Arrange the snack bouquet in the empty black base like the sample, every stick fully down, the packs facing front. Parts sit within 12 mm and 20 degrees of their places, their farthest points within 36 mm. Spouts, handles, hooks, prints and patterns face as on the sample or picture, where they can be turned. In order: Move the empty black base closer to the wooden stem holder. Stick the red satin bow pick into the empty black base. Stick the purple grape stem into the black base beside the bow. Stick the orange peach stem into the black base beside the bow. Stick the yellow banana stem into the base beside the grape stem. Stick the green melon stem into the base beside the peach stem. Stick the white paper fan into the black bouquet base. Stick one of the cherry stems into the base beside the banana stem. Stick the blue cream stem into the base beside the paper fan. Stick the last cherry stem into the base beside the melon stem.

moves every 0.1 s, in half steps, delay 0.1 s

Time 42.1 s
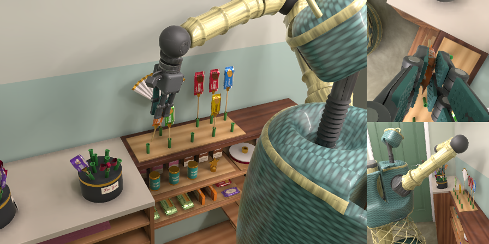C533 R485638478481598503444487582011e589565549

R441502438499494514500
R454506453499494512500
R464510464499494510500
R474514481
R485514492499498504500
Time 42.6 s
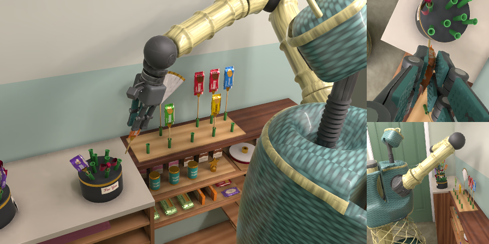C533 R470639462471596502441481578011e574562541

R494508499
hold
R500500500
hold
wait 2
R498510500
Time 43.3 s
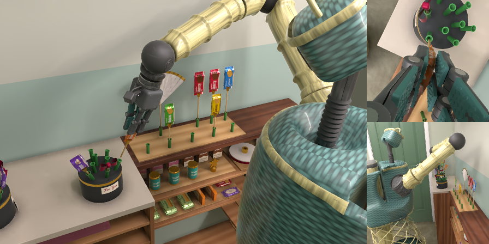C533 R469641462470595501440480578011e572563541

R494518499
R492522498
R490522499
R490526499
R488528499
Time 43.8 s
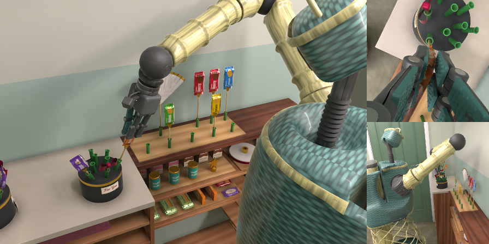C533 R467646461470595501440480578011e569564541

R488526497
R490522498
R494516499
R494512499
hold
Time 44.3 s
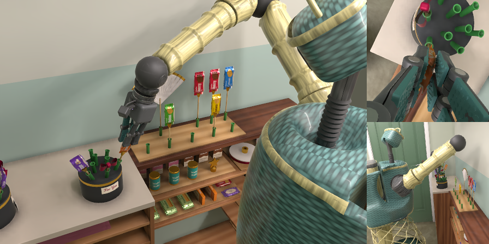C533 R464652461470595501440480578011e565566541

R498504500
hold
hold
R498500500
hold
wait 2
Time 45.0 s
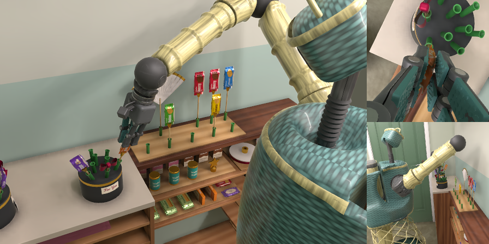C533 R464653461470595501440480578011e565566541

R500500500
hold
hold
hold
R500500500500500500525
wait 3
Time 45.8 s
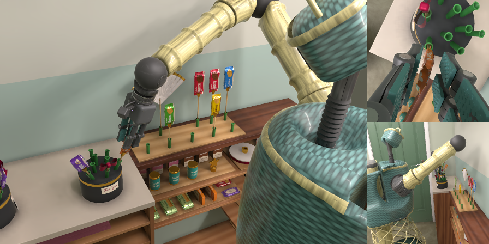C533 R464653461470595501440480578025e565566541

R500496498
R508482500
R516466502
R520458503
R520458503500500500507
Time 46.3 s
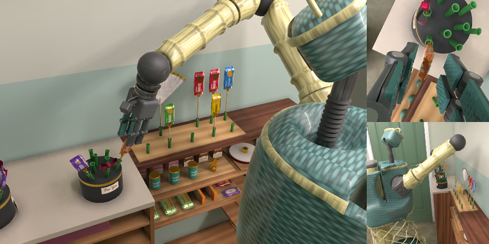C533 R466649461470595501440480578036e567565541

R520468509499502498500
R528478521499504496500
R543484544500504494500
R560486563498506491500
R571490571499506489500
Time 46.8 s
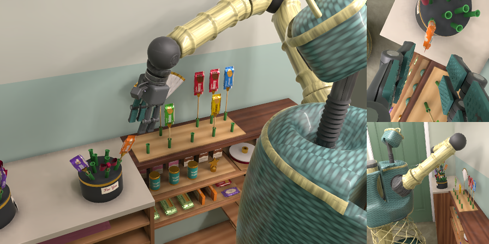C533 R475641469473596501442482579043e578563544

R574494576499506487500
R571496578499508487500e588528535
R571498580499508489500e587532532
R572500582499506487500e588532528
R573500580501506488500e587530522
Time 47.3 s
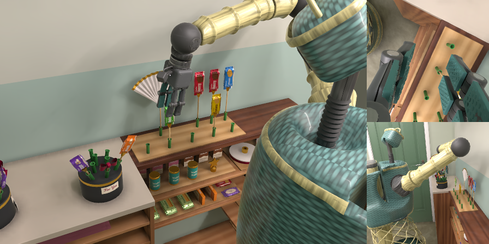C533 R495639490482598501446490583043e603570554

R571502578501508488500e586532518
R571502580499508487500e585534515
R570502582499506487500e581536512
R570502582501506488500e580536510
R573504580501508488500e577540507
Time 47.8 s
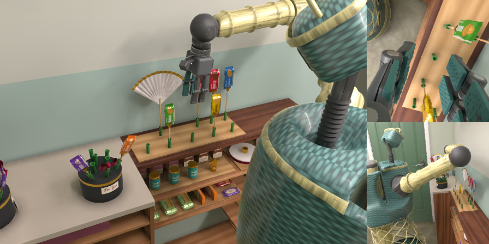C533 R515640512492600500450496587043e628580559

R571504580501508488500
R566508574501506488500
R558510566501506490500
R545512551501506490500
R532518537502504492500
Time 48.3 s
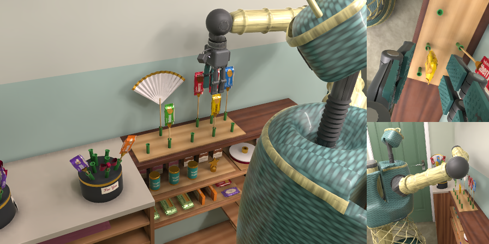C533 R533642532502600499456501590043e648590560

R515520520501502494500
R507518506
R500510500
hold
hold
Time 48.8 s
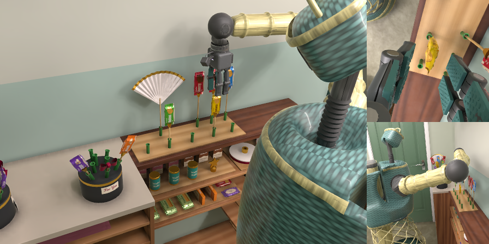C533 R537646536505600500457503590043e651594560

R500516500
R500534500
R498544500
R498542500
R500532498
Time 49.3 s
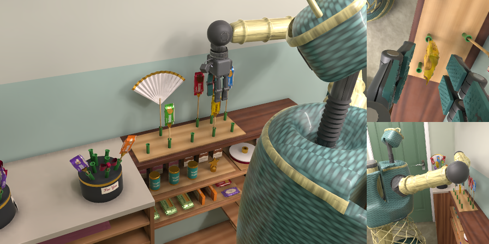C533 R537653536505600500457502590043e651596561

R500522498
hold
R498502500
R499500498502500500467
R500500498
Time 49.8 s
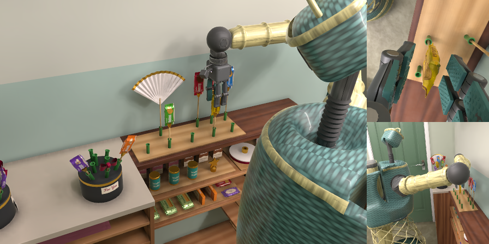C533 R537658536505600500457502590043e651597561

hold
hold
R498500500498500500497
hold
hold
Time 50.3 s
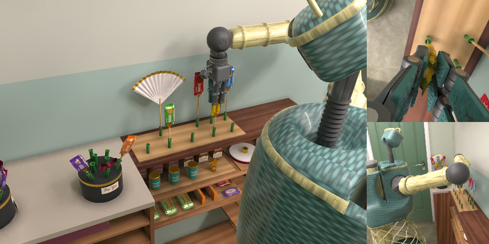C533 R537658536505600500457502590012e651597561

R500498498500500500500
hold
R500496498
R500480500
R498460500e499494498
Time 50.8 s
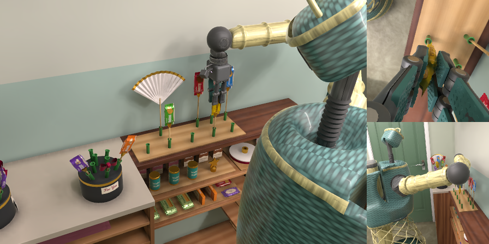C533 R537657536505600500457502590012e651597561

R499446498
R499446498
R497454497
R490466491
R473470477500498498500
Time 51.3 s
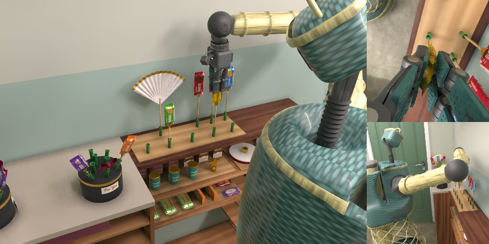C533 R536644536505600500457502590012e651593560

R454470460503496497500
R436468445503496497500
R426468434500496498500e406446495
R424470431500496498500e401450492
R424474433501496496500
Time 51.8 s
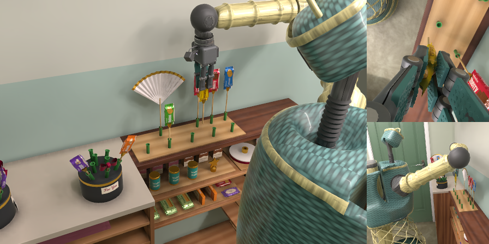C533 R521635522508600502454502589012e633581559

R422474433502496499500
R423472431502496499500
R424472431502496499500
R422474435502496500500
R420476434504494501500e407468466
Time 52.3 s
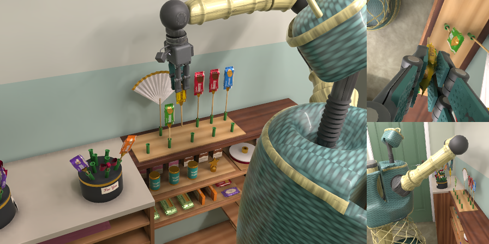C533 R499628504510599505451501587012e605566552

R420476432504494501500
R422476435504496501500
R422478435505496503500
R420480434505496503500
R417482436506496501500
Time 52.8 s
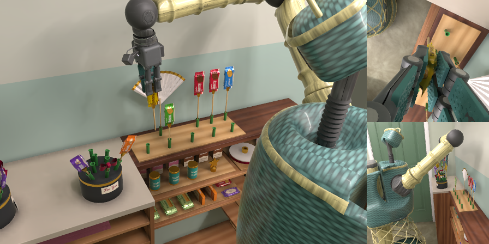C533 R477621486509599509447497585012e579557540

R417484436506496501500
R420486434506494501500
R420490434504494501500
R420496432504496501500
R423506429504496501500
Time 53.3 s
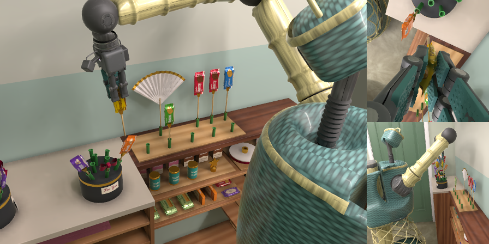C533 R454618468509599514443493582012e554552522

R425512428502496500500
R432518433502496499500
R442522442
R457526456502498500500
R472526472500498500500
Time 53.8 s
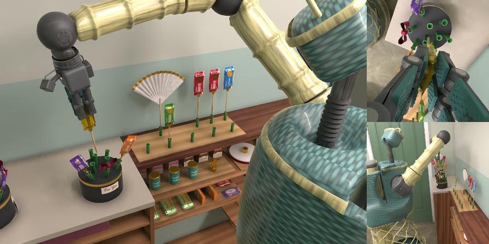C533 R436622450510598517441492580012e533555504

R486524488500498500500
R494520499
R500512500
hold
hold
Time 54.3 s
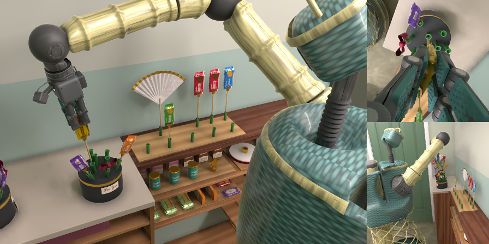C533 R433627447510598518440492579012e528558501

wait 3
R502500500
hold
hold
R500498500
hold
R500504502
R501514502
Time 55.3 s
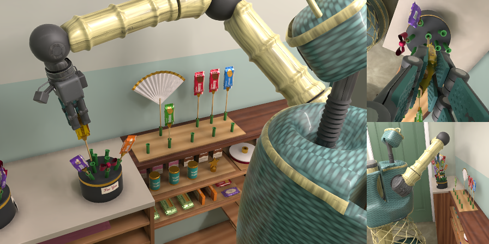C533 R433627447510598518440492579012e528558501

R501522504
R501524504
R503526503
R503528505
R501528504
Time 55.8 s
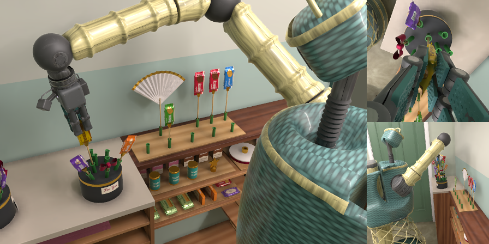C533 R434633448510598518440492579012e528560502

R501526504
R501522502
R501516502
R501508502
R500502500
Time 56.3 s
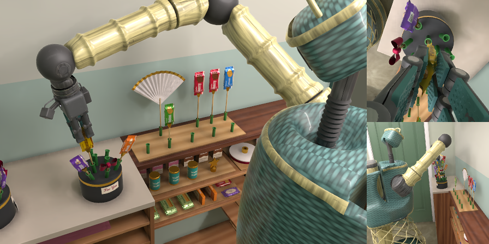C533 R434639449510598518440492579012e527562504

R500502500
hold
hold
R500502500500500500524
hold
hold
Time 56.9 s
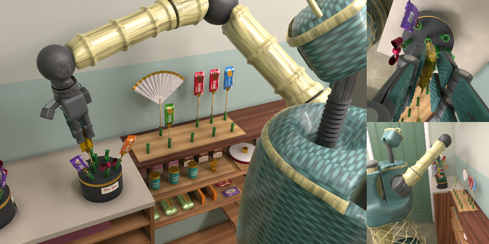C533 R434640449510598518440492579028e527562504

hold
R500488498
R499470496
R498458493
R498452491
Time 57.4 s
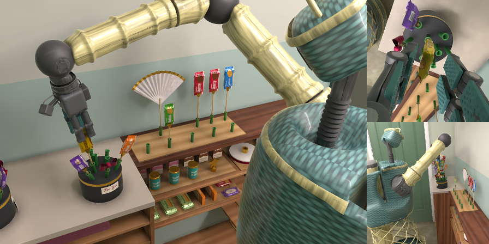C533 R433635449510598518440492579036e527561504

R501458496500500500507
R506468501
R521476516498502500500
R542478531496504501500
R560480548496506501500
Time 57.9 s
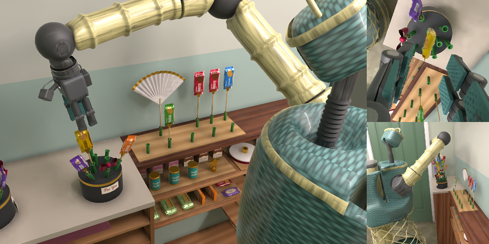C533 R436626450510598517441493580043e531558504

R571484561494506500500
R574494566494506500500
R573502570494506500500
R570508573496506501500
R567514577496506501500
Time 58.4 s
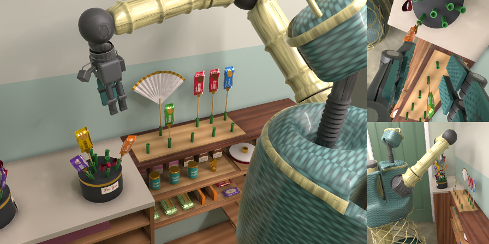C533 R456624468509599511445496583043e551555522

R563520578496506501500
R560526579496506501500
R559528579496506501500
R559528579496506501500
R559528579498506501500
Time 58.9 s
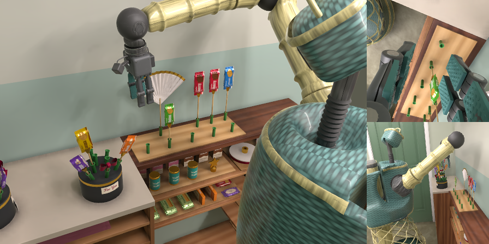C533 R473631489507600506450498587043e573560540

R559530579498506501500e578536551
R556530574496506501500e575540546
R552530571496506499500e571536538
R544528561498506500500
R534530544498504501500
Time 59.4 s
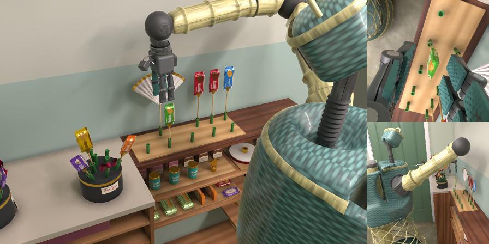C533 R489639510506600502455501589043e594570553

R520528528498504500500
R509524513
R501516502500500500500
R500506498
hold
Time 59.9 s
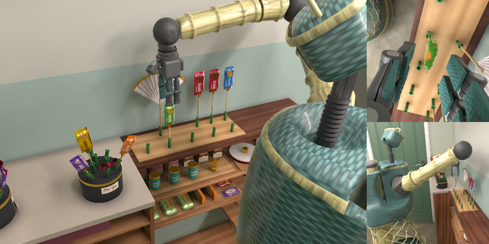C533 R493645515505600500457502590043e602575557

hold
R498500500
hold
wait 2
R499500498
hold
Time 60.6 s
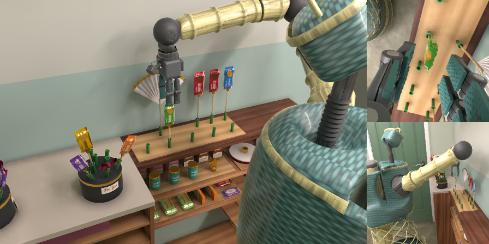C533 R493646515505600500457502590043e602575557

hold
R500500500
R500502500
R500518500
R500536498
R500544500
R500542500
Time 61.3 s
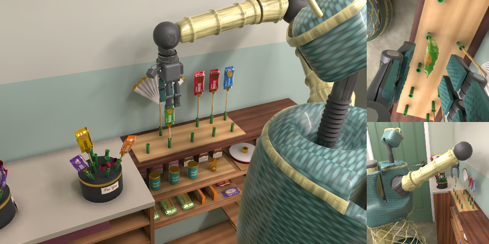C533 R493650515506600500457502590043e601576557

R500534498
R500522498
R500510498
hold
hold
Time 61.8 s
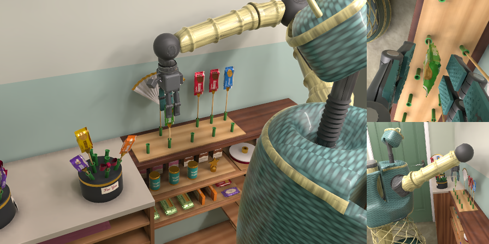C533 R493658515506600500457502590043e600579559

R498500500500500500467
hold
hold
hold
R500500500500500500497
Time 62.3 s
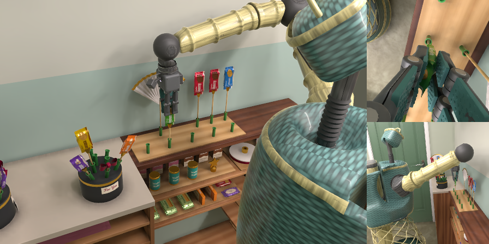C533 R493658515506600500457502590012e599579559

hold
hold
R500498498
hold
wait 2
R500480500
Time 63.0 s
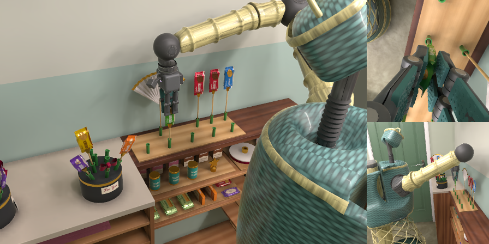C533 R493658515505600500457502590012e599579559

R500460500
R500446500
R498444500e506486493
R497452497
R492464492500498500500
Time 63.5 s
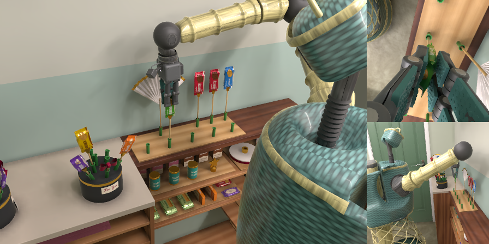C533 R493647515505600500457502590012e601575557

R478466474501496502500
R462462453501494504500
R448460437500492506500
R440462429502492509500
R437462424502492509500
